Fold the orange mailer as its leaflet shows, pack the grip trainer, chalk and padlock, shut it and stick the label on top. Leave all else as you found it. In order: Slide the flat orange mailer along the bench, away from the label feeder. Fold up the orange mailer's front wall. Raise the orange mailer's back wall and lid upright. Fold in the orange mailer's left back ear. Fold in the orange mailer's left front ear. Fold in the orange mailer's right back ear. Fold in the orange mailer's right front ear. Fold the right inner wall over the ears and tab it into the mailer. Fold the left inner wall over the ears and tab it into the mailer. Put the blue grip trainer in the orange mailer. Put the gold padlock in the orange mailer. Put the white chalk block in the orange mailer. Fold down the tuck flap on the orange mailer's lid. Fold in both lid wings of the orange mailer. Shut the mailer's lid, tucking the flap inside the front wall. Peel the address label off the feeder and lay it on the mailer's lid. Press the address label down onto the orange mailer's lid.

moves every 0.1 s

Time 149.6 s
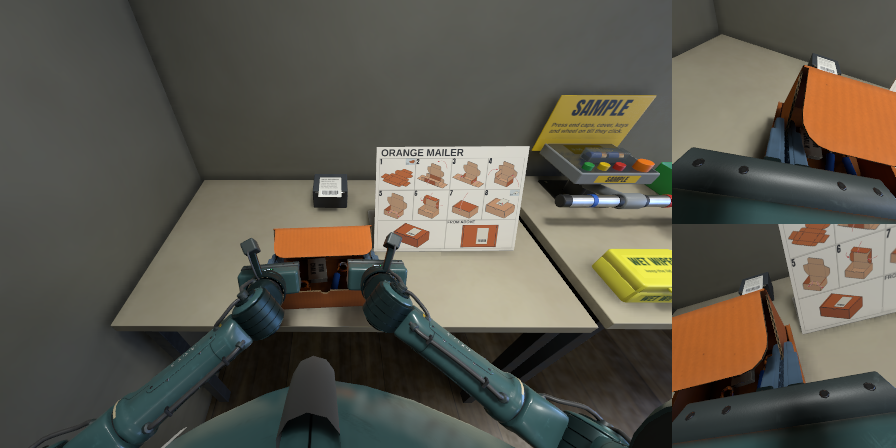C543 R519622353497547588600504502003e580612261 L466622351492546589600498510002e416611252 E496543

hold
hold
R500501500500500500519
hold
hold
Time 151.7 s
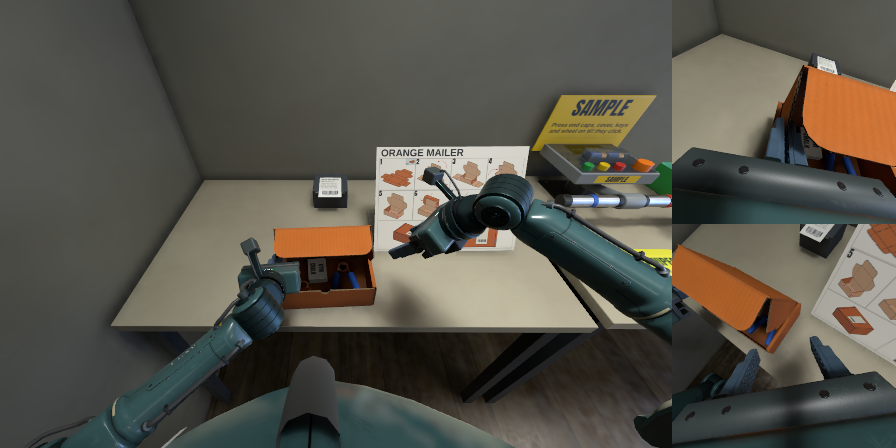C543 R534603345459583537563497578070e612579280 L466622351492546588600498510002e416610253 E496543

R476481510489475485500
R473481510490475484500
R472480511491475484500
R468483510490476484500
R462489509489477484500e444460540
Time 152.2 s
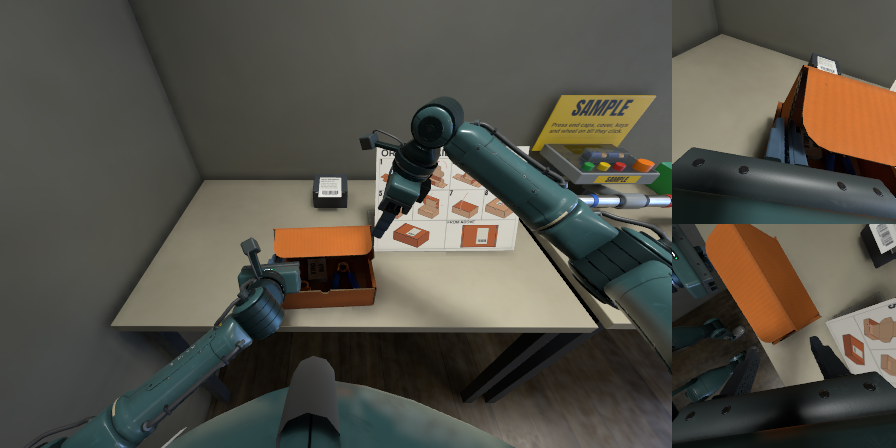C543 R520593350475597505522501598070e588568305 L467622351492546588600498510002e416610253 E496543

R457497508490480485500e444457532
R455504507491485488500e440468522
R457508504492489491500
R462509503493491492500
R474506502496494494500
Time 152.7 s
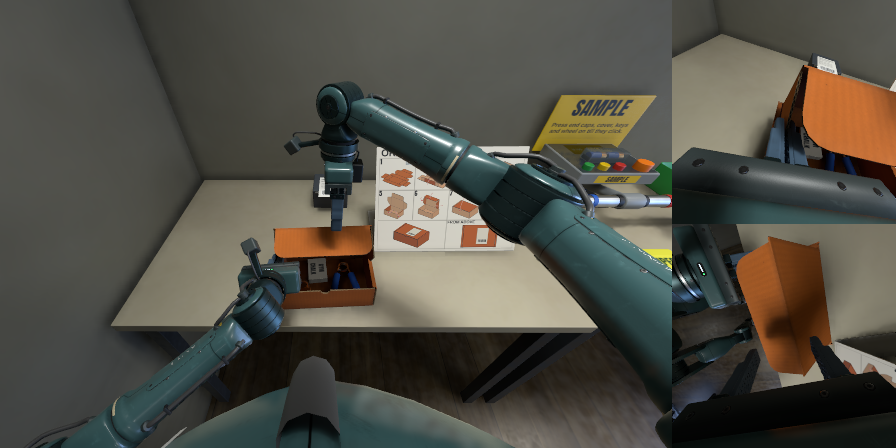C543 R498594353498599484495516599070e557553316 L467622351492546588600498510002e416610253 E496543

R488503501
R498501501500500500500
hold
hold
hold
hold
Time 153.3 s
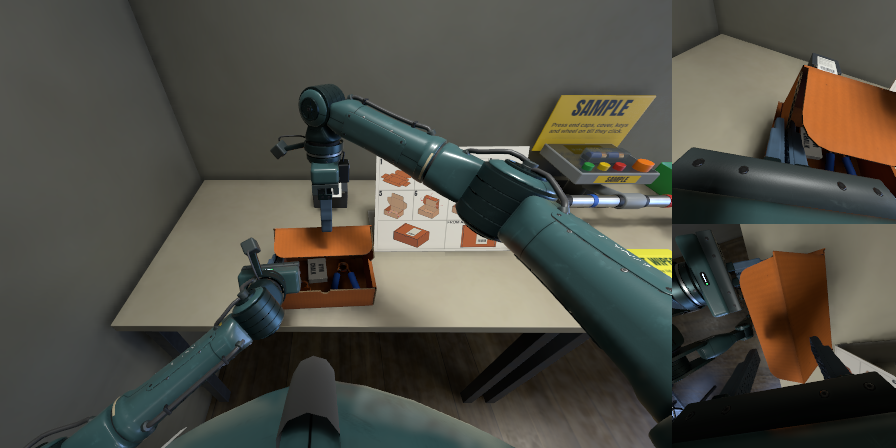C543 R495595353501598483494517598070e552553316 L467622351492546588600498510002e416610253 E496543

R500513501497500500496 L500502500499499500490
R501525501495500500486 L500502500499499500520
R501530498499500500500
R501525496505500500500 L499500498499500500500
R500515496 L500492490498502501500
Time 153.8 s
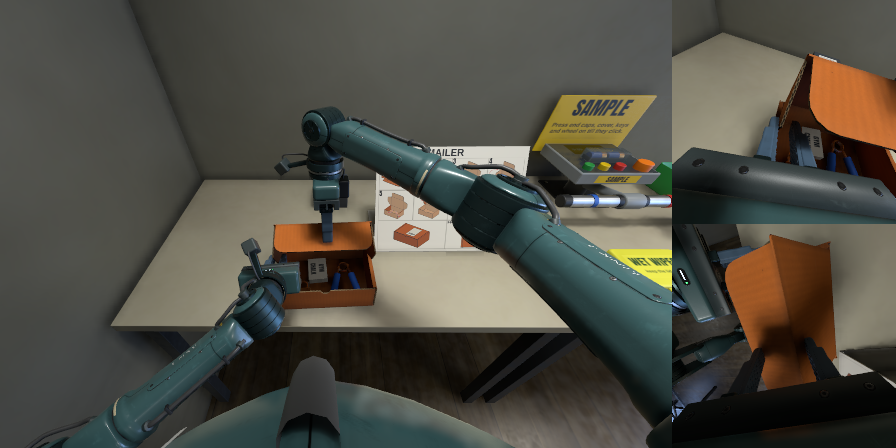C543 R495605353501598482494518598057e552558315 L466622351492547588599498510021e416610252 E496543

R500507498 L498485481497505503505
L491484479494507504500
R500505498501500500496 L482487482490508505500
R501509495509500500500 L470495490485510506500
R501515492517500501494 L460503498482511507500
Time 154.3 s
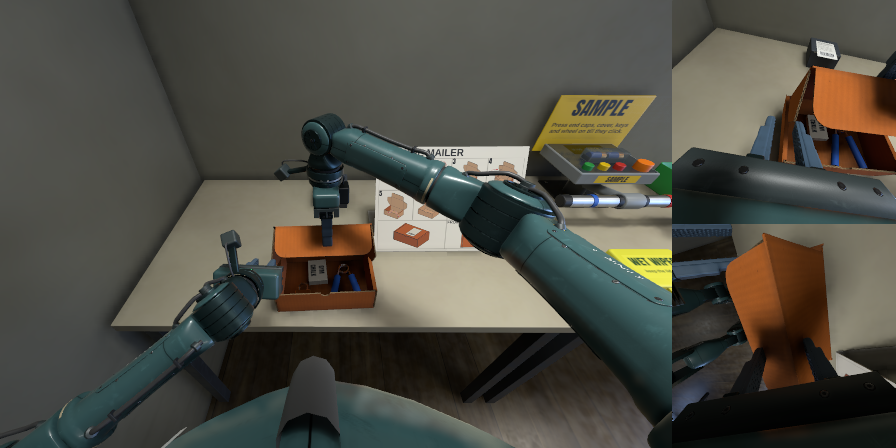C543 R495607352500600490494510599053e556560314 L459616342499559581600506497026e404605252 E496543

R501519489523500501500e533513495 L460505502483510506500
R501520489526500501495 L467504502486508505500
R501521489527500501500 L482502501492505502500
R501522490526500501494 L494502500
R501522491525500501495 L499501500499500500500
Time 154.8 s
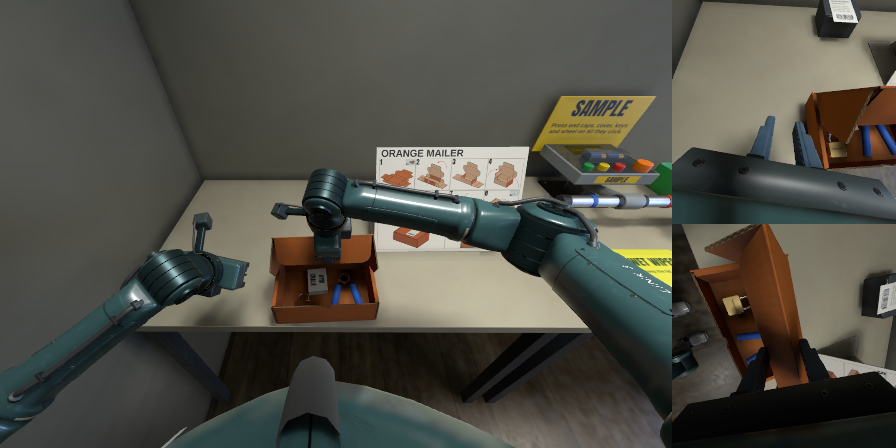C543 R495614348497592538494462592041e570566312 L446618343504574568598510483026e392595253 E496543

R501525490523500501500
R501525491519500501497 L500500501
R501525492515500501500
R501522492510500500500
R501521492505500500500
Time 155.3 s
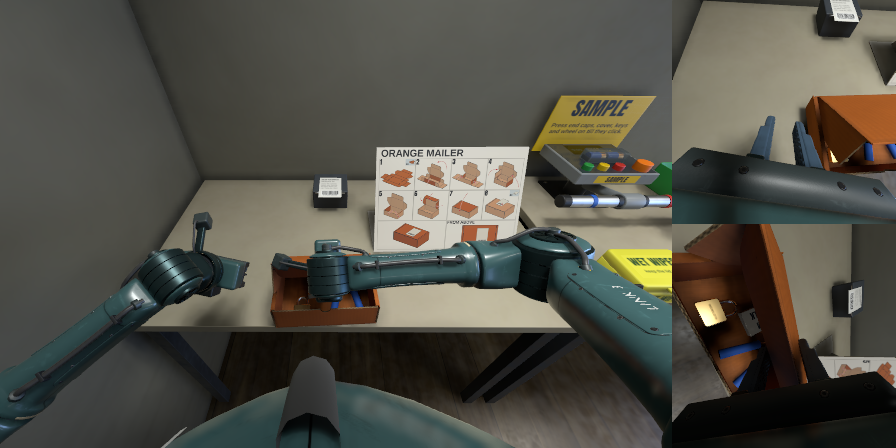C543 R495624344495575566496434575041e573575308 L446618343504574567598511483026e392595253 E496543

R501515494
hold
hold
hold
R501508497489499499513
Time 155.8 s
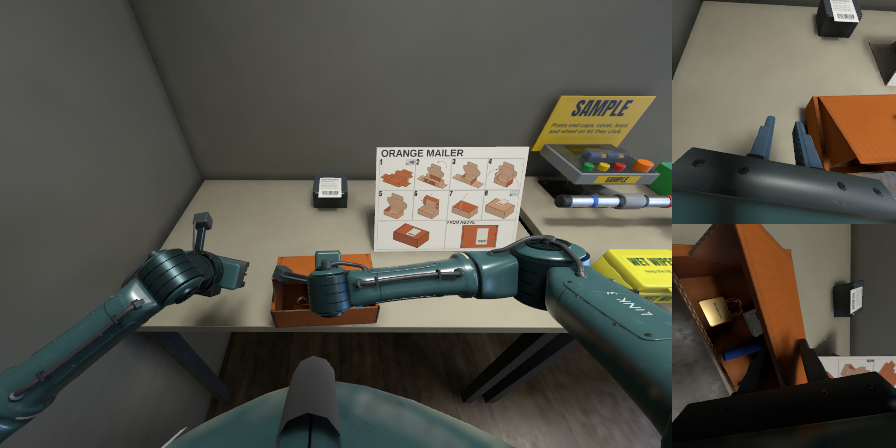C543 R495627342495574567496432574040e573577307 L446618343504574567598511483026e392595253 E496543

R501514493479499498520
R502515493473499498500
R501514493471499498509
R501514494471500498500
R501514495473500498500
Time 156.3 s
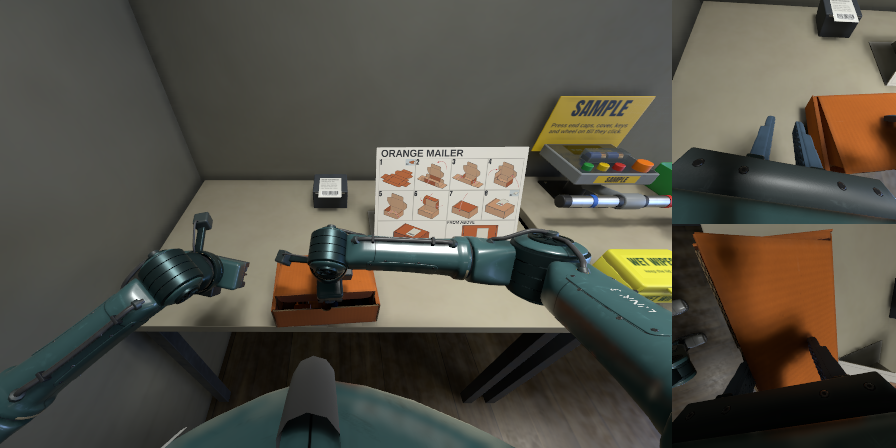C543 R495632339496595532493468595066e571575308 L446618343503574567598511483026e392595254 E496543

R501516496481500499500
R502522496487500499500
R502523496
R502520495
R502508495488500498504
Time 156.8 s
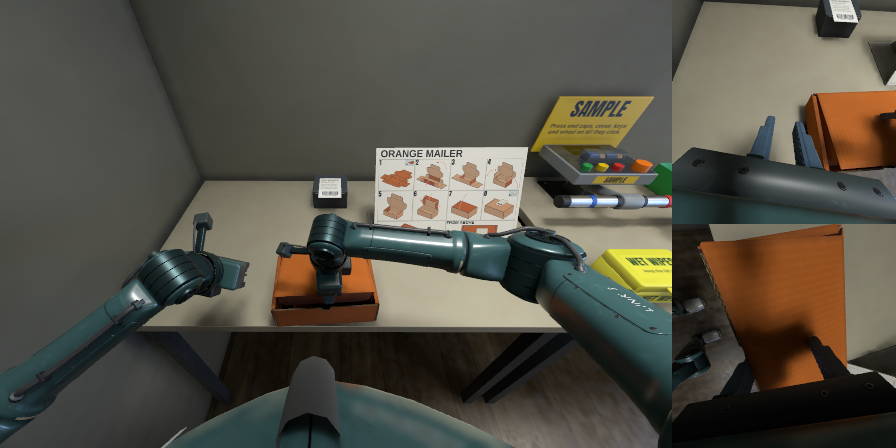C543 R495633339496597525493475597070e570575309 L446618343503574568598511483026e392595254 E496543

R503495496487500498490e497492505
R509484502489505500500
R518479508492512503460
R530479518493520507461
R540483525494526509500
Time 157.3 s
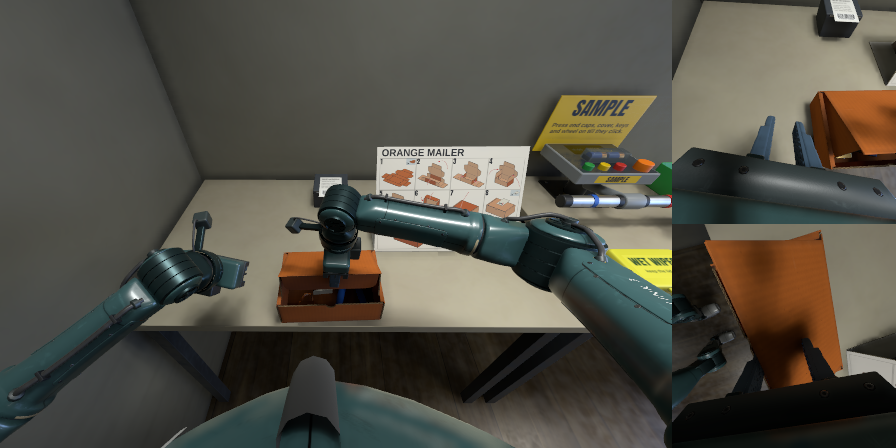C543 R501622342494598516507484599046e576570309 L446617343504574567598510483026e393595254 E496543

R545488528494529509500
R548493528493531509500
R547496528492532510500
R546497527491531510500
R541498524492528510500
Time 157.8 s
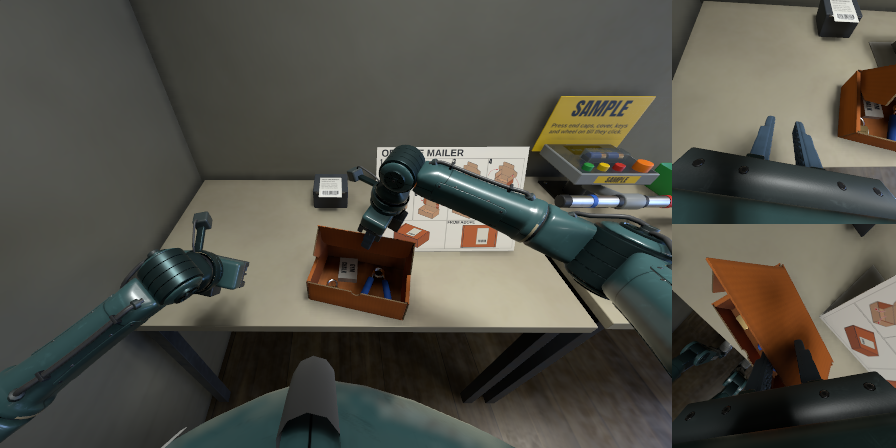C543 R521612357484597519554492584029e591568304 L446618343504574567598510483026e393595254 E496543

R535500519492523508500
R522503510494514505500
R509504503
R502505499497503501495
hold
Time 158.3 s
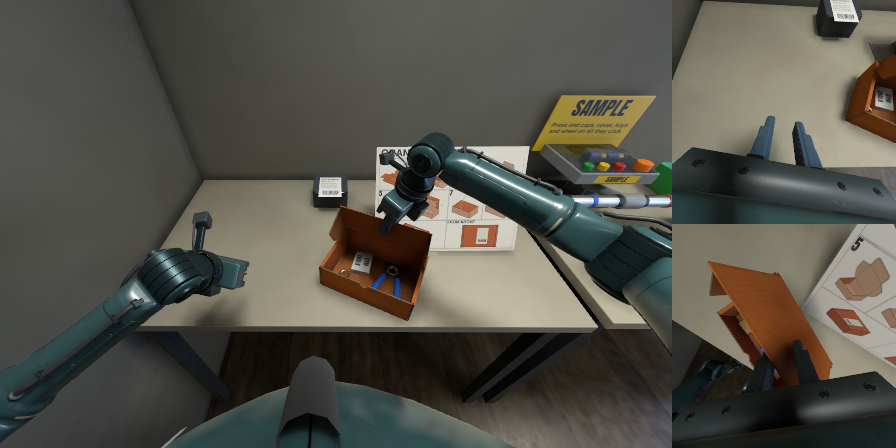C543 R529610362481596518570500571026e595567302 L446617343504574567598511483026e392595254 E496543

hold
hold
R501506499
hold
hold
hold
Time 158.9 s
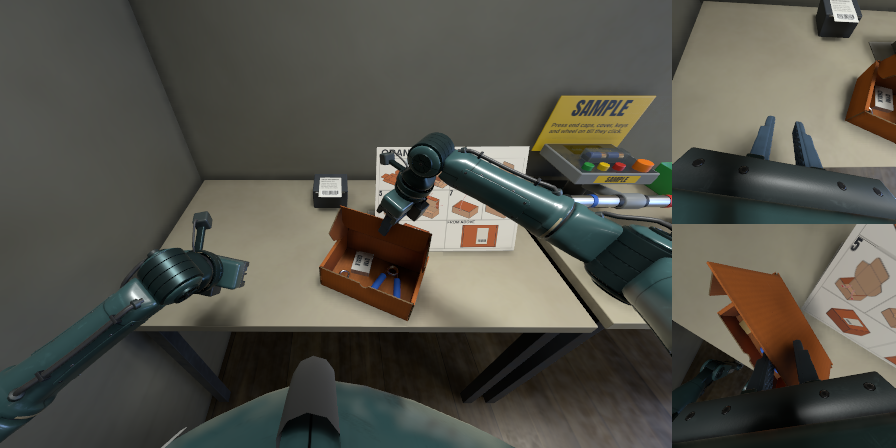C543 R529610362481596518570500571026e595567302 L446617343504574567598511483026e392595254 E496543

R502504501497501500540
R504502503497501500540
R504498506498501501540
R503495506499501501534
R502490506
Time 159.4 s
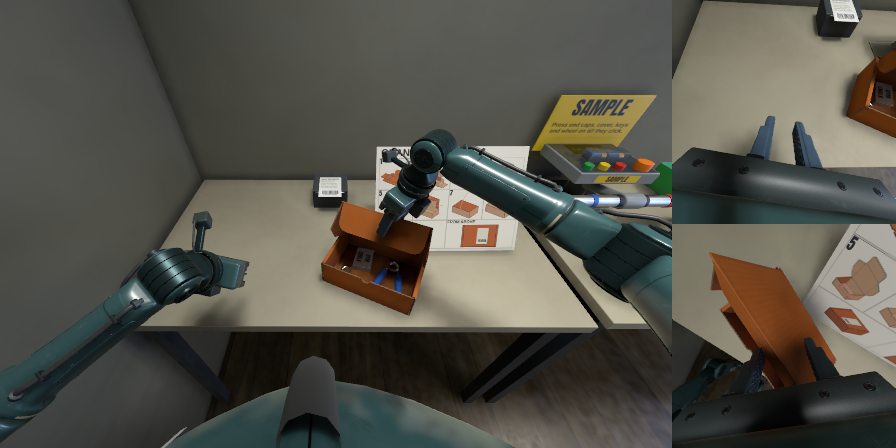C543 R531610364480597516571503571060e594567303 L446617343504574567598511483026e392595253 E496543

R502483506500501500476
R503477504e501486504
R504473502
R507468498
R509466494
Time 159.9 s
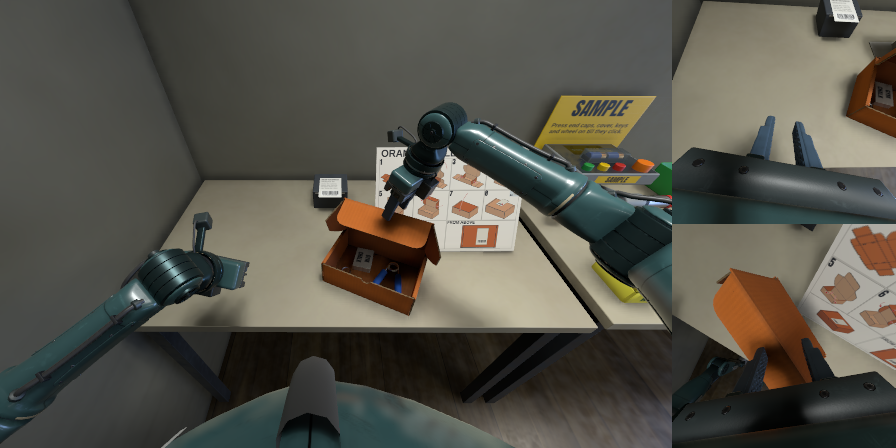C543 R533598365481597516571503570044e595561304 L446618343504574567598511483026e392595253 E496543

R510467493
R509473494
R505484497
R502495499
R500500500500500499500
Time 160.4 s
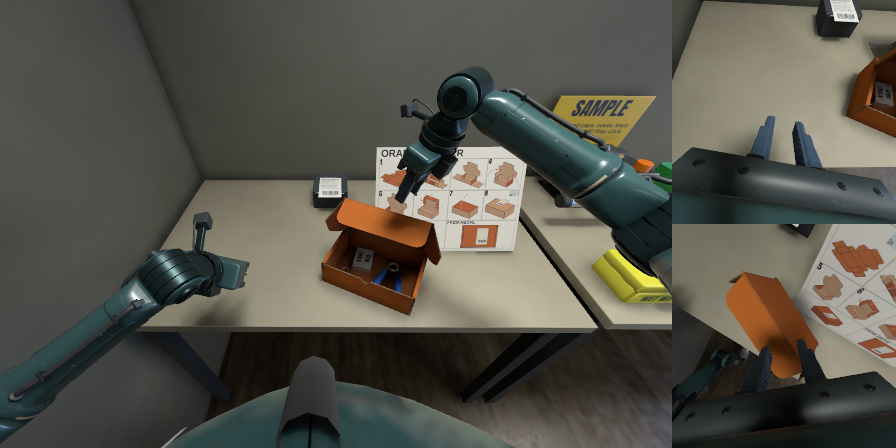C543 R536587363481597516571502570036e598557304 L446618343504574567598511483026e392595253 E496543

hold
hold
hold
B501501496
B503506485
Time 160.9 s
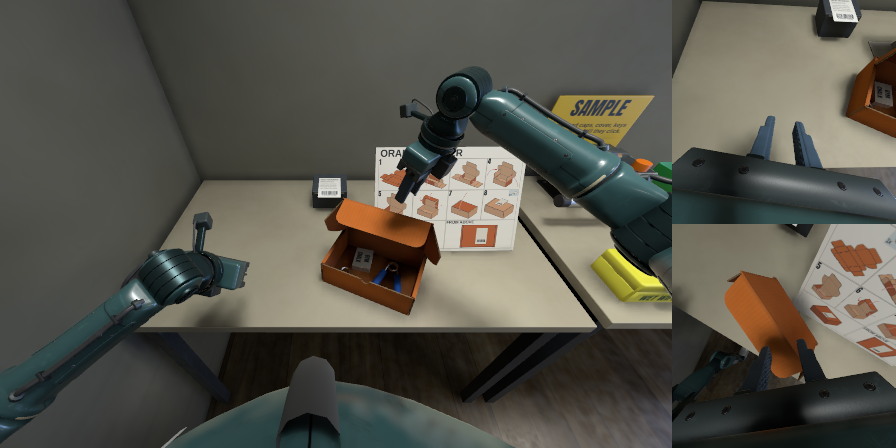C543 R536587363482597516571502570036e597556304 L446618343504574567598511483026e392595253 E496543

B506513470
R500501500 B510519454
B513524442
B515528434
B515529429
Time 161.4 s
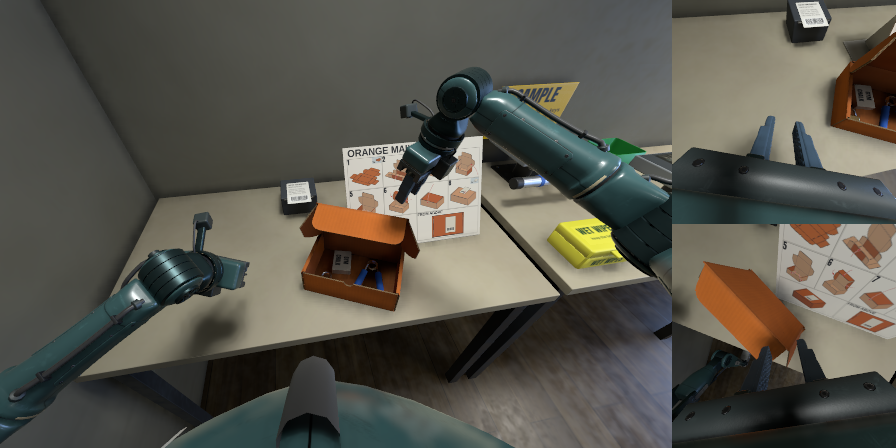C543 R536587363481597516571502570036e597557306 L446618343503574567598511483026e393595250 E496543

B516529428
B515528431
B514525439
B511520450
B507514464
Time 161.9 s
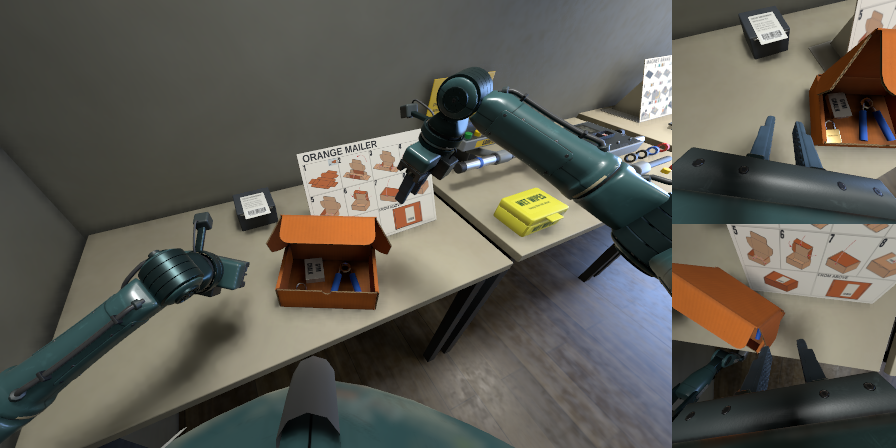C543 R536587363481597516571502570036e598557305 L446618343504574567598511483026e393595251 E496543

B504508480
hold
hold
hold
hold
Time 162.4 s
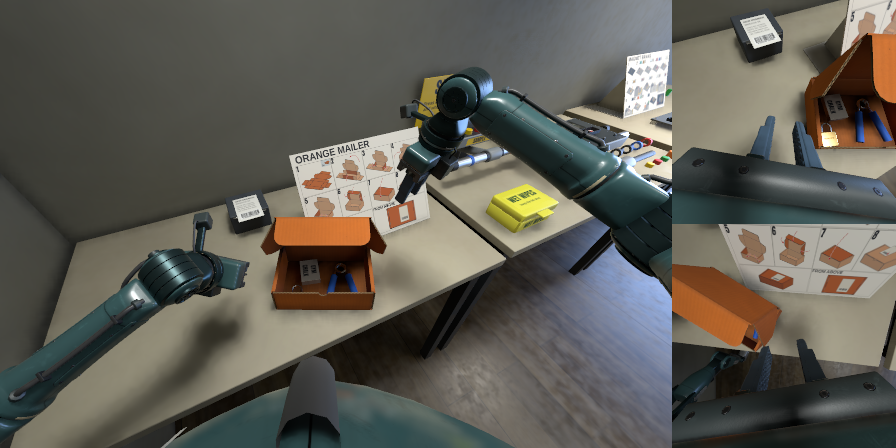C543 R536587363481597516571502570036e598557304 L446618343504574567598511483026e392595253 E496543

hold
hold
R498508495502496508500 L515505498497497492526
R496516488505492516500 L531510495494494485500
R495523484508490520500 L543514495493492484500
R493525482511491520500 L545516498493491487500
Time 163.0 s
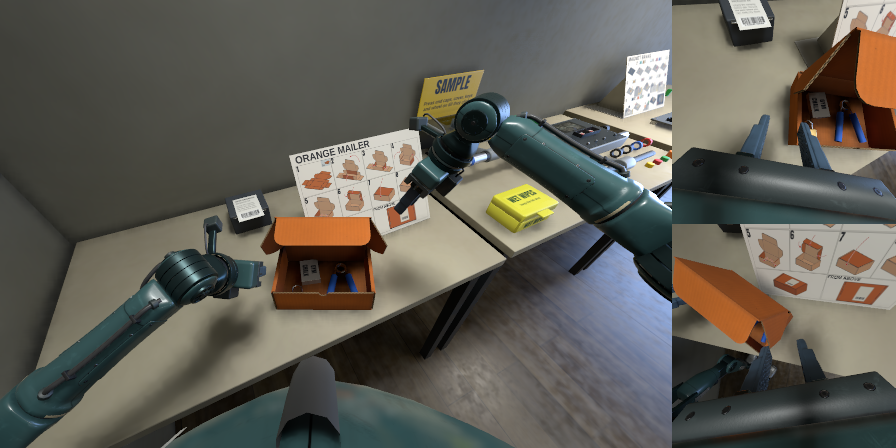C543 R535593359463591520563510577036e606563296 L457621341511577563599494490044e400600255 E496543

R492527482516499515500 L542518502493491496500
R492527484519507508500 L538517506494491505500
R492524486520514501500 L534515507496492510500
R493520489519518497500 L528512506497494509500
R493516491518518495500 L516507503498496506500
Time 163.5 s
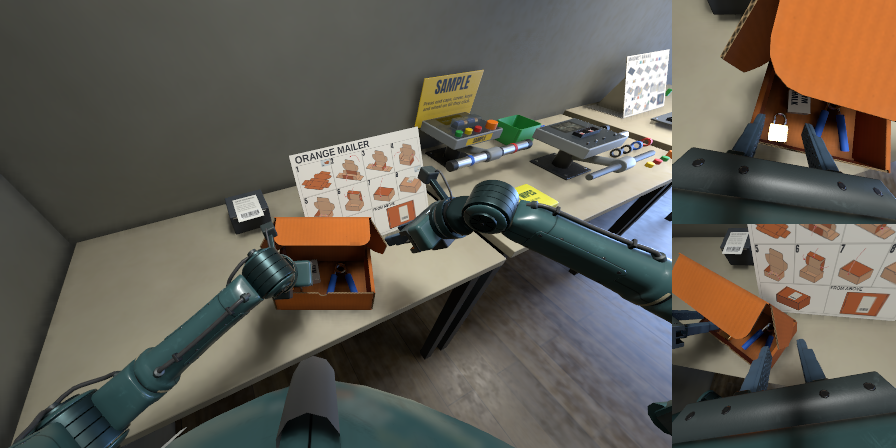C543 R531605350458574552573493568036e615573280 L476630344498583556600499506052e422607266 E496543

R494512493515516496500
R497506496510510498500
R500502499504504499500 L500500500
hold
hold
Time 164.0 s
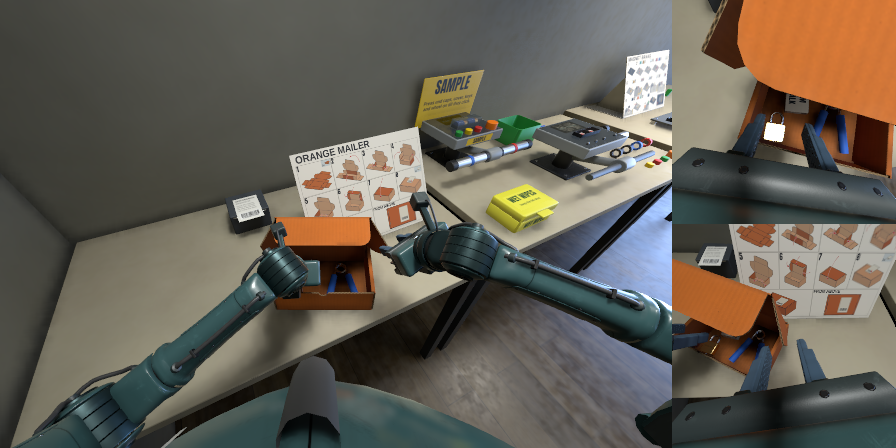C543 R529609348470567568582481555036e613580277 L477630344495583556600501507052e425607267 E496543

hold
L499512501495500500500
L499525503491500500500
L498531503487500501500e507497509
L497529502485499502500
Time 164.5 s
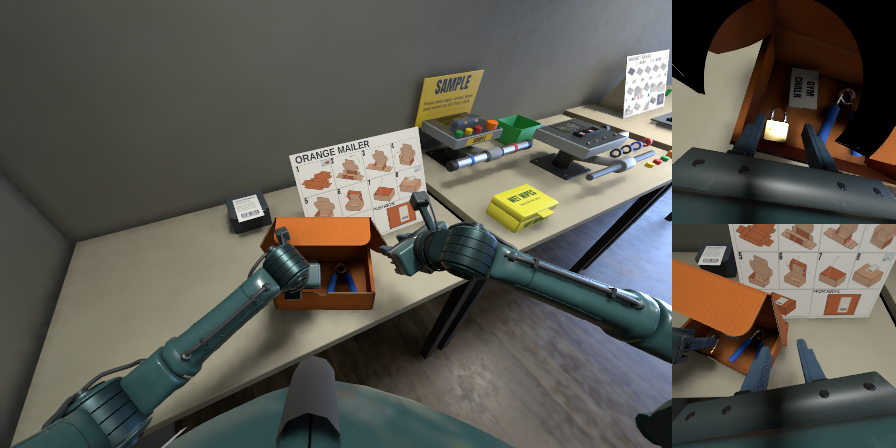C543 R529609348470567568582481555036e613580278 L477640345494590543600503507052e427607269 E496543

L496526500485499502500
L497524499486499502500
L497521499489499502500
L498517499491499501500
L499510499
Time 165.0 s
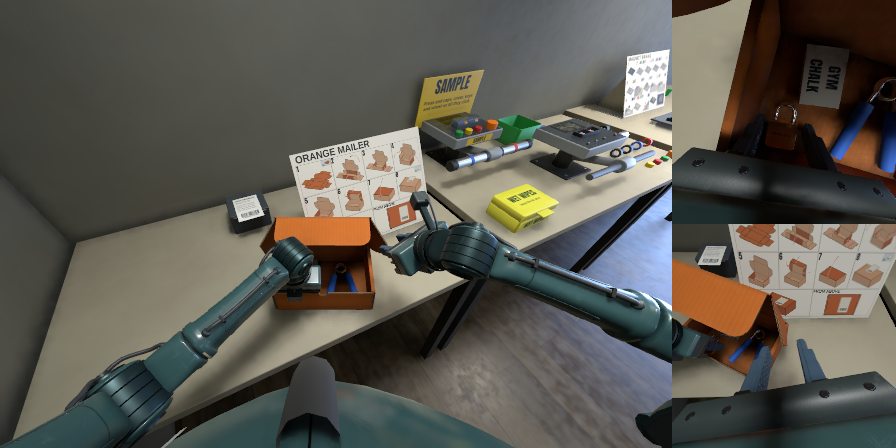C543 R529609348470567568582481555036e613580278 L475651345491597523599507508052e432605273 E496543

L500503500
hold
L500500500500500500495
hold
hold
L500499500500500500495
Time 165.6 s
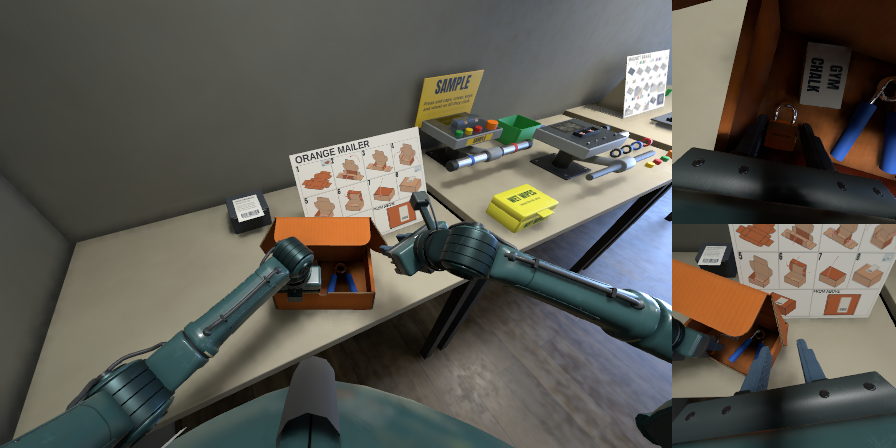C543 R529609348470567568582481555036e613580278 L475652345491597523599507508047e433605274 E496543

hold
L500500500500500500495
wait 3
L500500500500500500495
hold
hold
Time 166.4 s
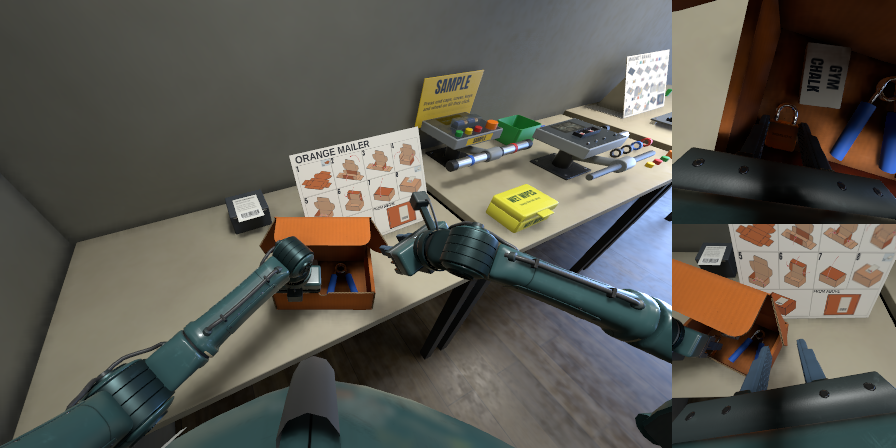C543 R529609348470567568582481555036e613580278 L475651345491597523599507508040e433605274 E496543

L504498502501502500500
L508496504502504500500
L512496504503504500500
L513498502503504500500
L513501501501503500500
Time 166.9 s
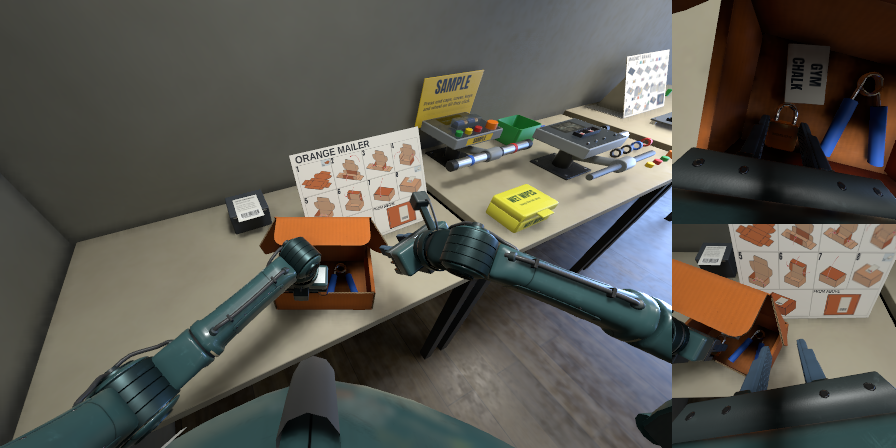C543 R529609348470567568582481555036e613580278 L480650346493596527600507502040e434604274 E496543

L511503501500502500500
L506503501
L502501501500500500512
L500501500500500500500
hold
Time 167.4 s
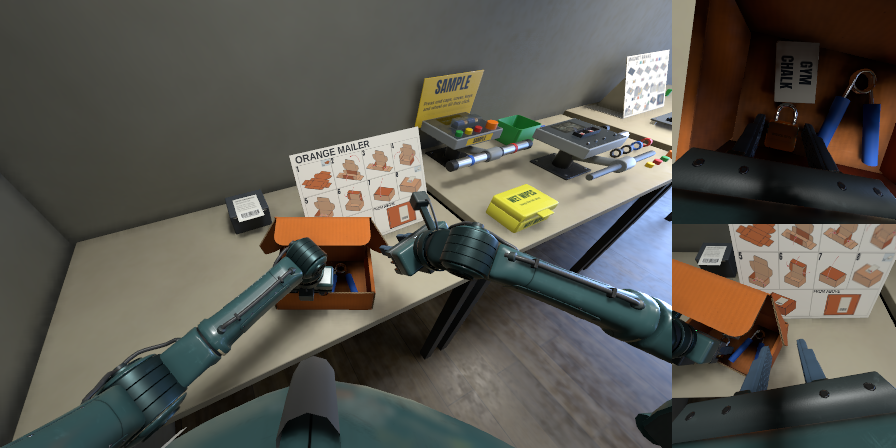C543 R529609348470567568582481555036e613580278 L483651346493596527600507501052e436604275 E496543

hold
hold
hold
L500489500505500500500
L500476498512501499500
L499465495518501497500
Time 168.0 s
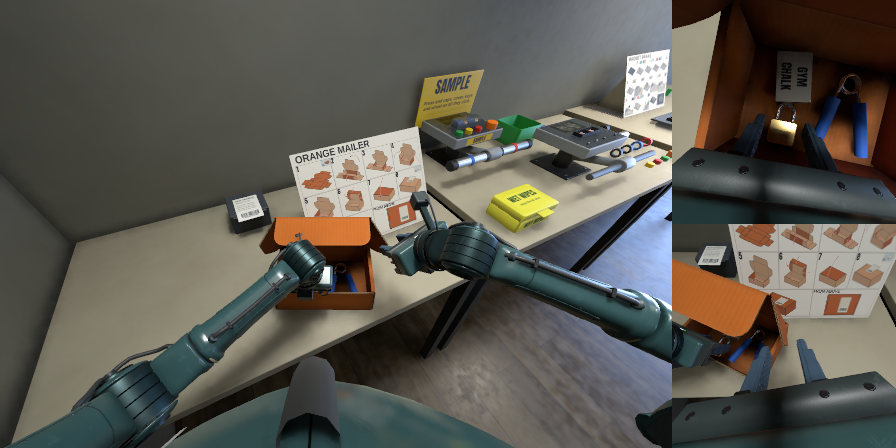C543 R529609348470567568581481555036e613580278 L483645346494593537600506501052e434605273 E496543

L496459493520502496484e472505483
L490456491519505496500e466501483
L484458488516508497500e461498483
L475465485510514499500
L468472485504520502500
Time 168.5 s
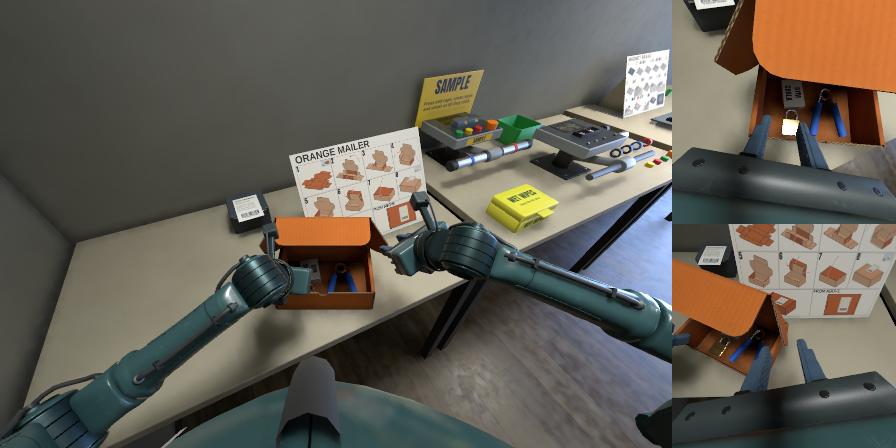C543 R529609348470567568581481555036e613580278 L474624339507579561599502486036e415605264 E496543

L464474488502523504500
L465474494504523505500
L471476510508520504500
L477478525510516504500
L483482531511512503500
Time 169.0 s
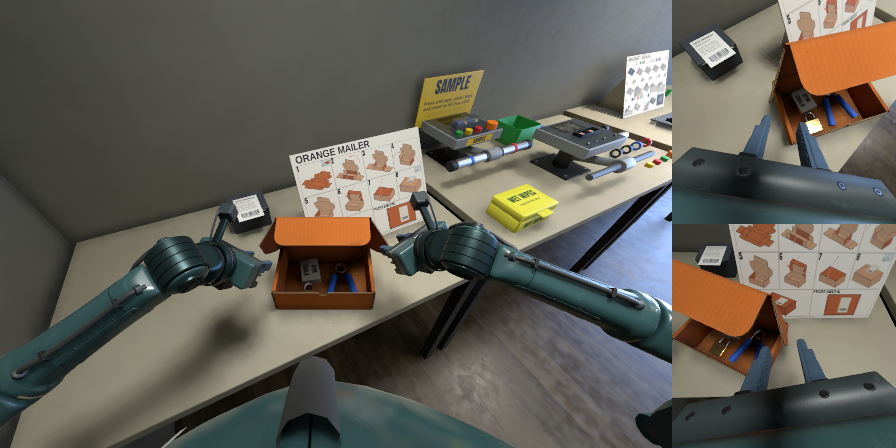C543 R530609348470567568581481555036e613580278 L459611343523573565587514453036e393592259 E496543

L488486528510509502500
L494492517506505500500
L498497506
hold
hold
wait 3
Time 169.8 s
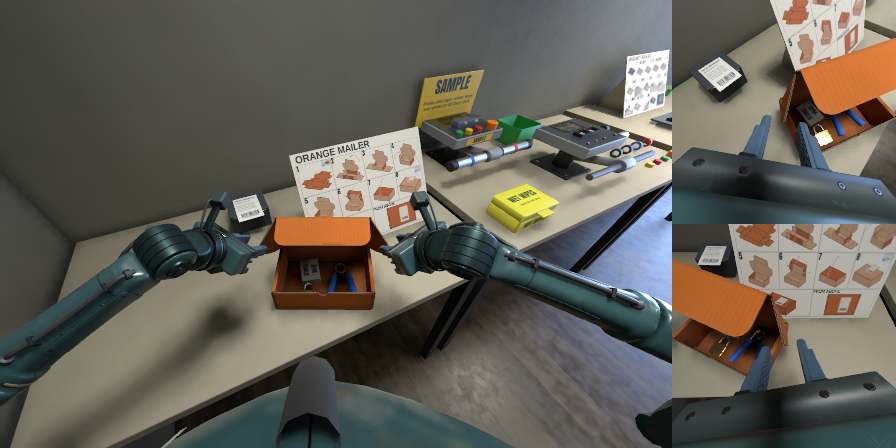C543 R529609348470567568582481555036e613580278 L456609349527568569584518449036e390589260 E496543

L501501500
hold
hold
hold
R498506506 L503509509500501501493
R496512512500499499493 L506518518500502501500
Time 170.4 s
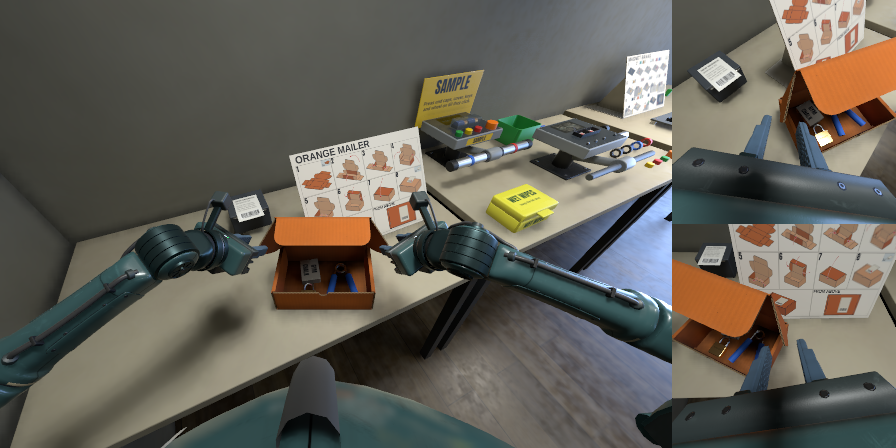C543 R529609349470567568582481555036e612580278 L457610351527568568584519449031e391590261 E496543

R495516516499498499500 L507521522500502501497
R495515516 L506517518
R495513514500499500500 L504510510
R495511511 L501503503501500500500
R497506506 L500500500
